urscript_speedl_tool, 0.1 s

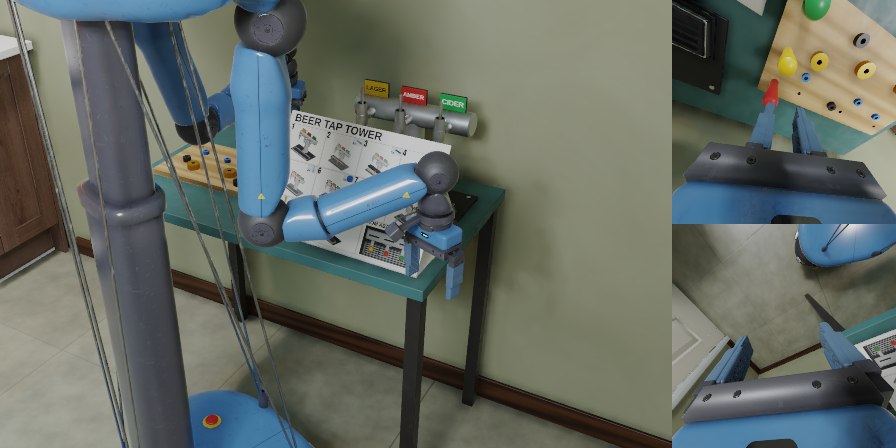R 176 818 1196, 2 100 0, -64 1 76, 94. L -128 798 1907, 5 98 19, -97 0 25, 28. Base. Camera 969, 0 50 86, 100 1 0

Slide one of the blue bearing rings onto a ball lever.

speedl(in_tool([0.000, 0.000, 0.000, 0.00, 0.00, 0.00]), a=5) # right
rq_move(0) # right
speedl(in_tool([0.021, 0.092, 0.178, -0.03, 0.44, -0.14]), a=5) # left
rq_move(180) # left
set_base([0.000, 0.000, 0.00])
